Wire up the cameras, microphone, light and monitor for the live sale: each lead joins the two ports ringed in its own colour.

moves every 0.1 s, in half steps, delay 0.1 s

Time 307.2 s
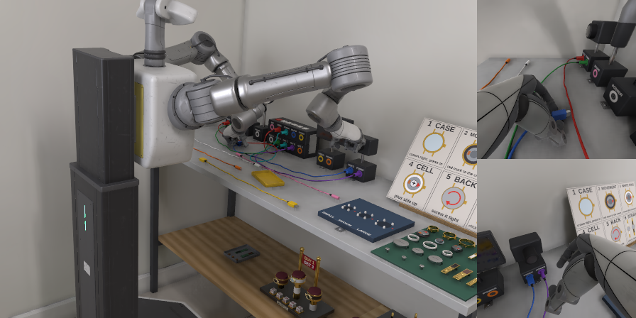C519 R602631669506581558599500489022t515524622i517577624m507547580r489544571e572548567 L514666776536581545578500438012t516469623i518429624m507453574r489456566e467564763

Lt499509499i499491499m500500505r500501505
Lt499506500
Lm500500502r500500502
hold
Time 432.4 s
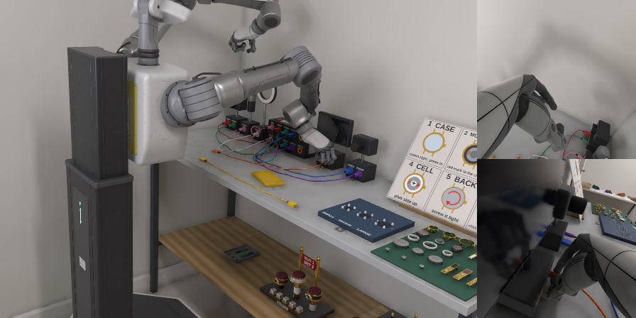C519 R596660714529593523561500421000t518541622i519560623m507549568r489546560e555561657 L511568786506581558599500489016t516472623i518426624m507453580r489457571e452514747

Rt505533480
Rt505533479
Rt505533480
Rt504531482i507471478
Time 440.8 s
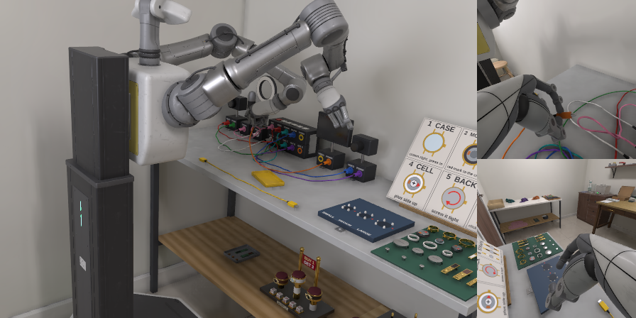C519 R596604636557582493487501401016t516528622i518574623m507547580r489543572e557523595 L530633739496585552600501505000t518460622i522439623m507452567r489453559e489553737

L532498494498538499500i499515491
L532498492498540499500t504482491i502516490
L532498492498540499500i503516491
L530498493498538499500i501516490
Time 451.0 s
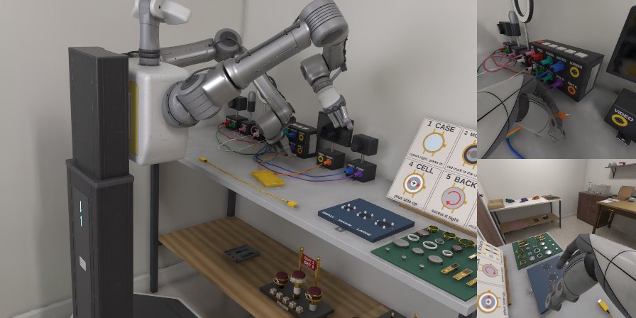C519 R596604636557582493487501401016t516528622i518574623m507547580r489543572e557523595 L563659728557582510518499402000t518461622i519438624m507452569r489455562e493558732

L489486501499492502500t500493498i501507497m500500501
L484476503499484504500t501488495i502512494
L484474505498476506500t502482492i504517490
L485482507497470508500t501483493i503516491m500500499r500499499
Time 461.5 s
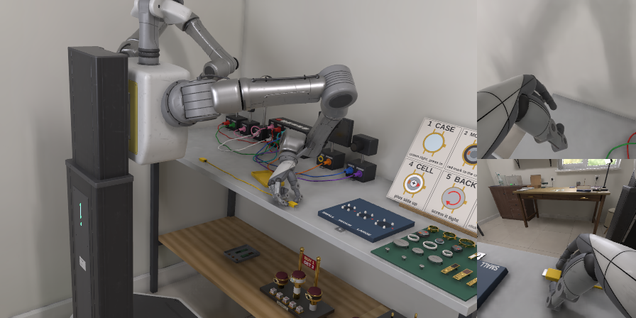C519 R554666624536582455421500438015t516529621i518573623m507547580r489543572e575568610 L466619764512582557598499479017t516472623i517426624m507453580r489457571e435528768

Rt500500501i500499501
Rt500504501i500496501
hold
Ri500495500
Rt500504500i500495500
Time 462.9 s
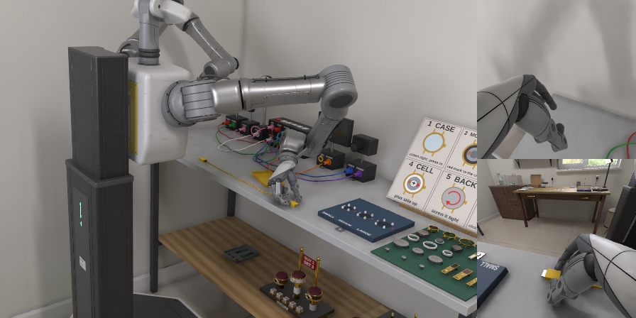C519 R554666624536582455421500438005t517535621i519566623m507547575r489544566e575568610 L467619764512582557598500479017t516472623i517426624m507453580r489457571e435528768

R498476499t500504499i501496499m500500497r500501497
R498472499t500503499i500497499m500500497r500501497
R498470499m500500497r500501497
R498480499m500501498r500501498
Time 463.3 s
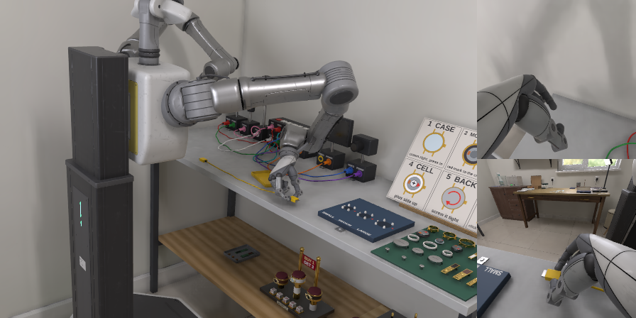C519 R554660624536582455422500438006t517534621i518566623m507547571r489545562e575564608 L466619764512582557598499479017t516472623i517426624m507453580r489457571e435528768

R498492499
R498498499498500499500
hold
R497496501t500505499i501495498r500500501
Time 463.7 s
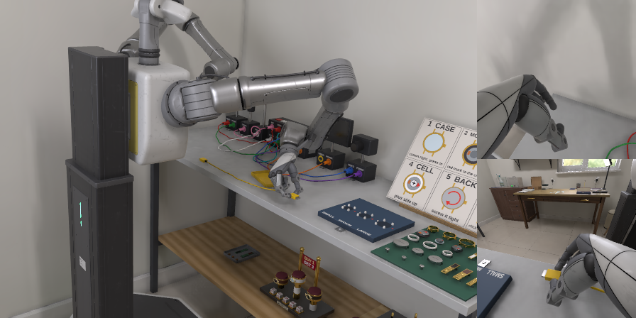C519 R554660624536581454422500438007t517534621i518566623m507548570r489546561e574564608 L467619764512582557598500479017t516472623i517426624m507453580r489457571e435528768

R489476513500496500500t501511497i502489495m500500501
R480452527500492500500t501516495i503484492m501500500
R473428543500490500500t501516494m500500499r500501499
R467416552500488500500t501518493i503483491
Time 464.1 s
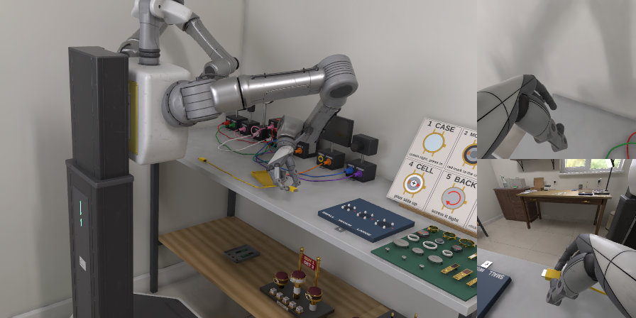C519 R551651629538581456424500434005t517535622i519565623m507548570r489546562e573558611 L467619764512582557598500480017t516472623i517426624m507453580r489457571e435528768

R464410555500486500500t502522492i504480489m500501498
R465410554500486500500t502525489i505477486r500500499
R466410556500486500500t503529487i506474483e473448543
R469412559498484499500t503532485i506471481e466444552
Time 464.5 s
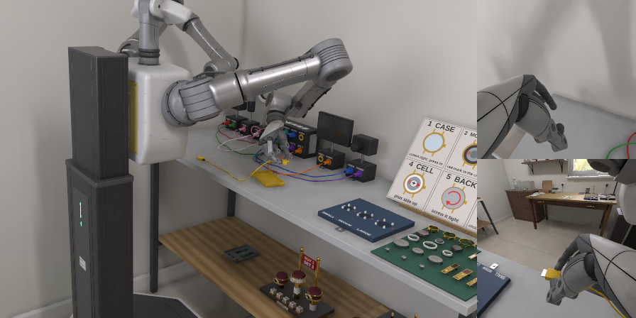C519 R543630643543582462433500426006t517535622i519565623m507549568r489546561e568547619 L467619764512582557598500480017t516472623i517426624m507453580r489457571e435528768

R477420566498478499500t504535482i507468478e464452557
R486432571500472500500t504535482e458452562
R502456568500466500500t504534482i507468477e456456561
R515480562500462500500t504534482e452460562
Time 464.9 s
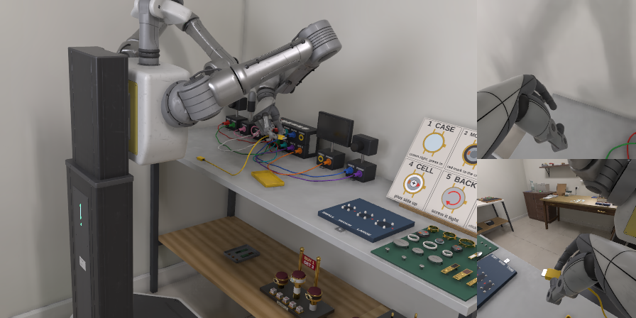C519 R542618656549582470447500415005t517536622i519566623m507549568r489546561e560536631 L466619764512582557598499480017t516472623i517426624m507453580r489457571e435528767

R525498557500462500500t504534482e455470557
R528504554500462500500t504534482e469486547
R531508551500462500500t504534482e481502538
R531510551501462498500t504534482
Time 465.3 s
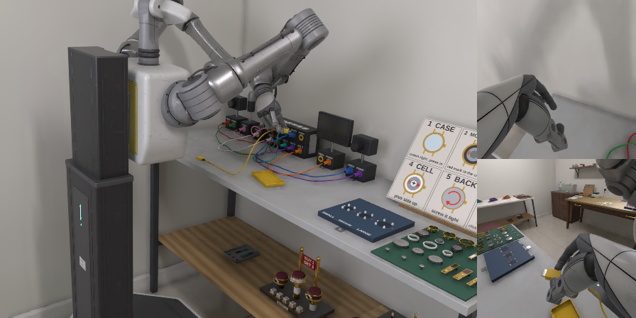C519 R548619669555582483472499404005t517536622i519566623m507549568r489546561e553533641 L466619764512582557598499480017t516472623i517426624m507453580r489457571e435528768

R531510551501460498500t504534482
R531508553502460501500t504534482
R531508553502462501500t504534482
R531508551503462499500t504534482 L499498497
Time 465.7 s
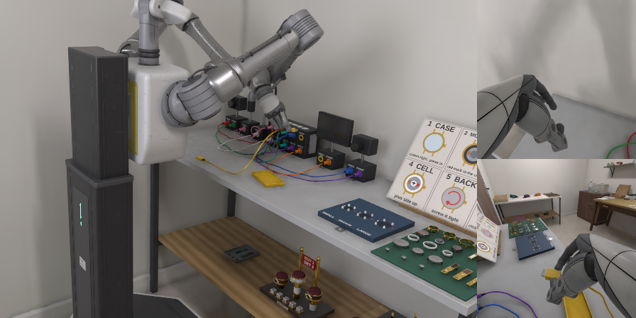C519 R555621681557582499500499400005t517536622i519566623m507549568r489546561e550534646 L466619764512582557598499479017t516472623i517426624m507453580r489457571e435528768

R531508551501460498500t504534482
R533508551500460500500t504534482
R533516551502462501500t504534481
R534528550503464499500t504534481
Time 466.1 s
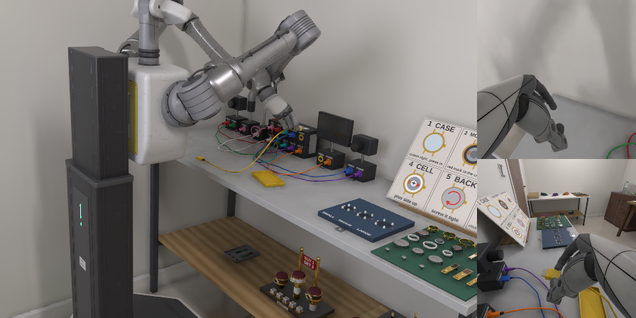C519 R563624694555582516530499405005t517536622i519566623m507549568r489546561e549535648 L466619764512582557598499479017t516472623i517426624m507453580r489457571e435528768

R535546548503466499500t504534481
R534562543502470501500t504534481
R531570538500476500500t504534482
R528574531500480500500t504534482
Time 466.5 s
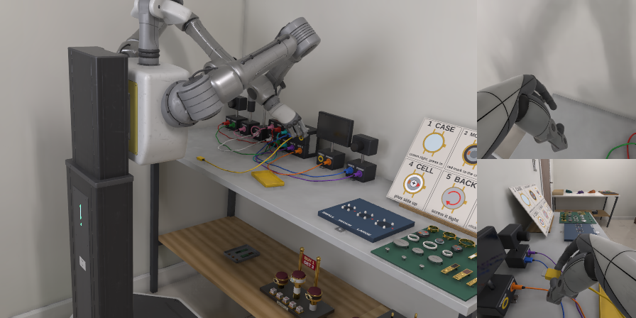C519 R569635703551582525547498412005t517536622i519566623m507549568r489546561e551542653 L466619764512582557598499479017t516472623i517426624m507453580r489457571e435528768

R526574528503482499500t504534481
R525572525503484499500t504534481
R527568526502486501500t504534481
R531564527502488501500t504534481
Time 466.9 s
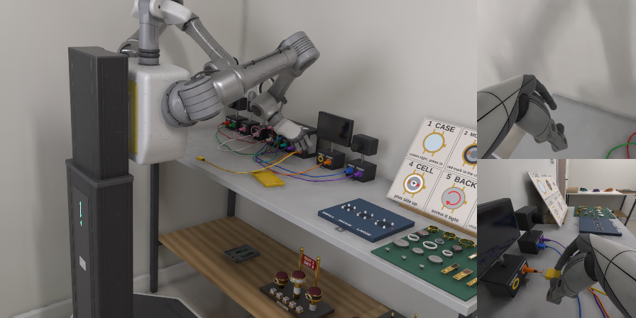C519 R575650710548582531557498418005t517536622i519566623m507549568r489546561e552553657 L466619764512582557598499479017t516472623i517426624m507453580r489457571e435528768

R535550529502492501500t504534481
R537538527t504534481
R538526526502498501500t504534481
R533520520t504534481
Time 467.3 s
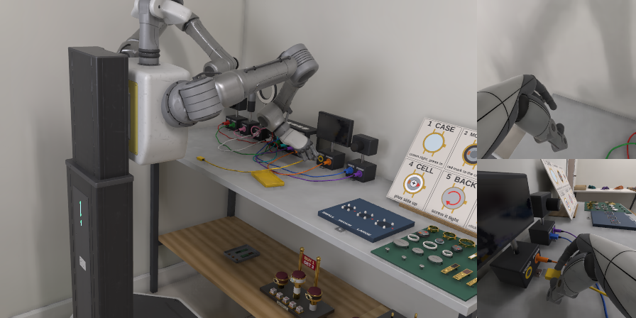C519 R582659717546582533560498420005t517536622i519566623m507549568r489546561e552562660 L466619764512582557598499479017t516472623i517426624m507453580r489457571e435528768

R521510512t504534481
Rt504534481
Rt503529485i506471481m500500499r500501499
Rt503524489i505475486m500501498r500501498
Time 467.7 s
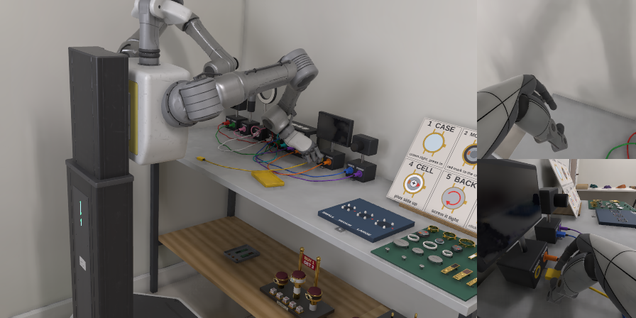C519 R585660719546582533560499420005t517536622i519566623m507549568r489547560e553564661 L466619764512582557598499479017t516472623i517426624m507453580r489457571e435528768

Rt502519492i504480490m500501497r500501498
Rt501515494i503484493m500500499
R500498500499500502500t501515493m500499501
R503496503498502506500t501516493r500500501
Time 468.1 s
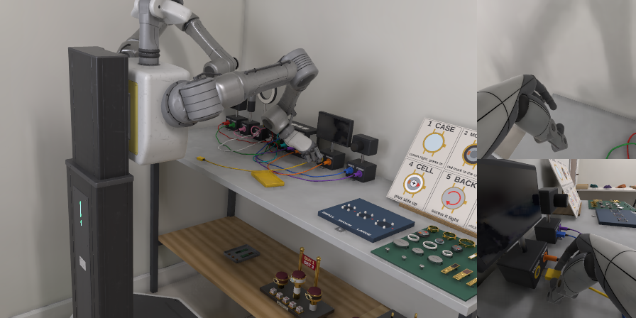C519 R585660719546582533560499420005t517536622i519566623m507549566r489547559e553564660 L466619764512582557598499479017t516472623i517426624m507453580r489457571e435528768

R504496506495504509500t501516494i503484492
R502494505494504511500t501516494m500500501
R504496506497502508500t501516494r500499501
R507496504499500504500t501516494
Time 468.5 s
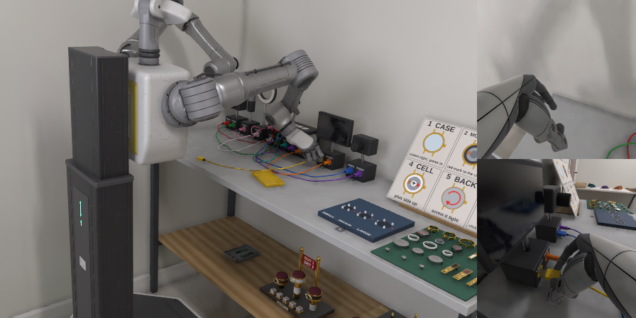C519 R586660721541586530558500419005t517536622i520566623m507549567r489547560e553565660 L466619764512582557598499479017t516472623i517426624m507453580r489457571e435528768

R508498501t501516494
R508502496t501516494
R509504492t502520492i502481490
R511506493t502523490i503478487
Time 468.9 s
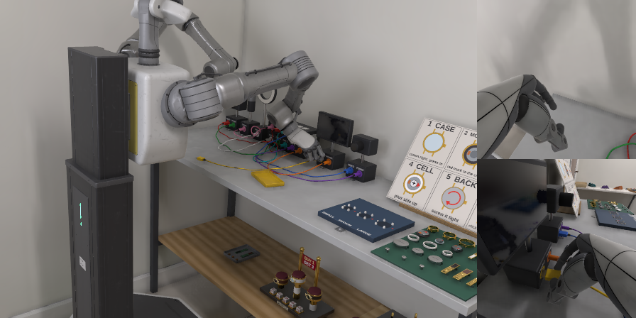C519 R587660720541586529558500419005t517536622i519566623m507549567r489546560e553566660 L466619764512582557598499479017t516472623i517426624m507453580r489457571e435528768

Rt503526488i504475485
R506502500t504530485i506472482
R507500504t504533483i506469479
R508500507t505534482i507468478
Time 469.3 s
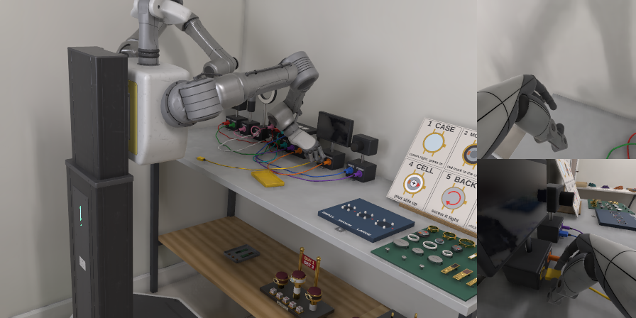C519 R588661720541586529558500419005t517536621i519566623m507549567r489546560e553566660 L466619764512582557598499479017t516472623i517426624m507453580r489457571e435528768

R508500507t504534482
Rt504534483
Rt504534483
Rt504534483
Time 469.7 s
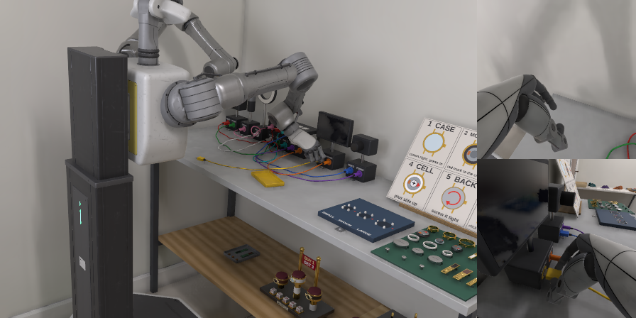C519 R588661721541587529558500419005t517536621i518566623m507549567r489546560e553567660 L466619764512582557598499479017t516472623i517426624m507453580r489457571e435528768

Rt504534482
R509500503t504534482
R515500507t504534483
R519500513t504534483
R522502516t504534482i508468477
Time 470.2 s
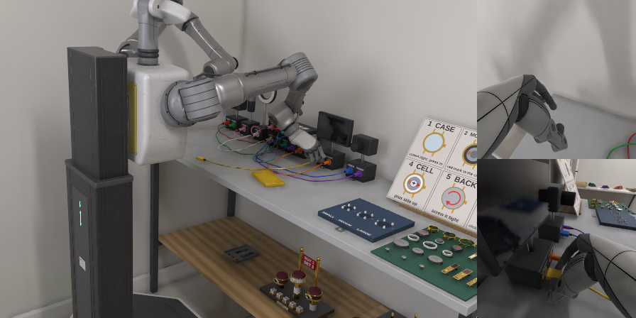C519 R589661722541586529558500419005t517536621i518566623m507549567r489546560e553568661 L466619764512582557598499479017t516472623i517426624m507453580r489457571e435528768

R518502510t504534482
Rt504534482i507468478
Rt504534482i507469479
Rt504534483
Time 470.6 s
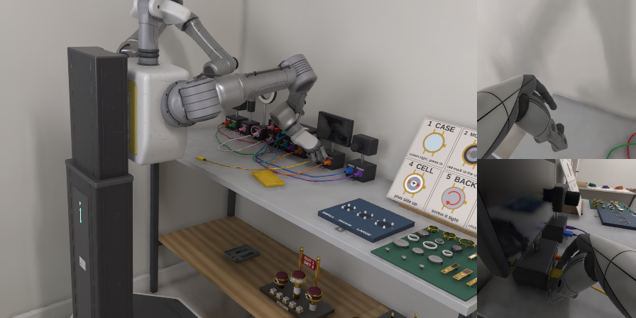C519 R590661723541587529558500419004t517536621i519565622m507549567r489546560e553568661 L466619764512582557598499479017t516472623i517426624m507453580r489457571e435528768

Rt504534483
R508500503t502518493i504482491
R504500501t500500499i500499500
R504500501t500499500i498500500
R503498503i494501499
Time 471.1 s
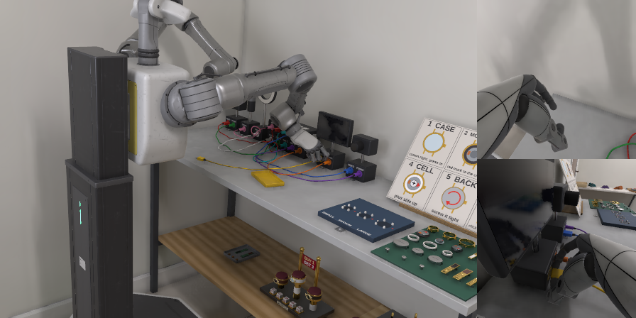C519 R590661723541586529558500419006t517535621i523566623m507549567r489546560e553568661 L466619764512582557598499479017t516472623i517426624m507453580r489457571e435528768

Rt500501500i498501500
R499502497500500500500t500500499i499501500
R492502491t500498500i499503500
R479502480503496497500i498503500
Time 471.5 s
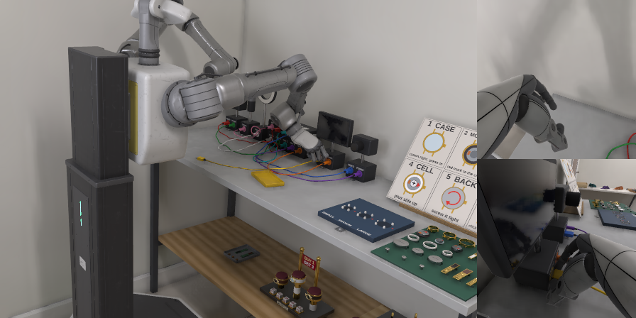C519 R590661723541586529558499419008t517533621i519567622m507549567r489546560e553568662 L466619764512582557598499479017t516472623i517426624m507453580r489457571e435528768

R470500471506494496500
R467498468506494496500
R475498475503496497500
Rm500500501r500499501
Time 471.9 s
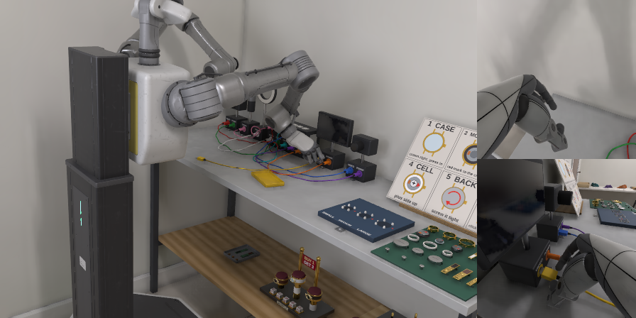C519 R585661718543584533561500421011t517532621i518570622m507549567r489546560e554564659 L466619764512582557598499479017t516472623i517426624m507453580r489457571e435528768

R495498496t500499500m500499506r500498505
Ri500501501r500497507
Rt500499501m500500506r500498507
Rt500499501i500501501m499500506r500499506
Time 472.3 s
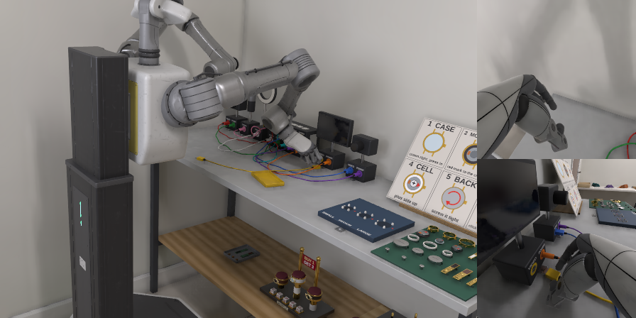C519 R584661717543584533561500421012t517531621i518570623m507548573r489544566e554564659 L466619764512582556598499479017t516472623i517426624m507453580r489457571e435528768

Rt500502501i500498501m499499507r500500504
Rt501505500i500496500
Rt501505500i500495500
Rt501505500i501495500
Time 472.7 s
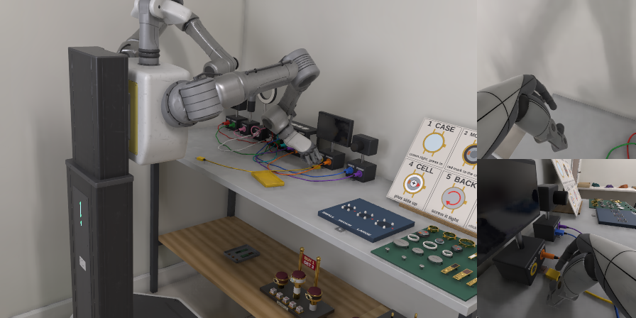C519 R584661717543584533561500421008t517534622i518568624m506547580r489543571e554564659 L466619764512582557598499479017t516472623i517426624m507453580r489457571e435528768

Rt501505500i501495500
Rt501505500i501495500
Rt501505500i500495500
Rt501505500i500495500
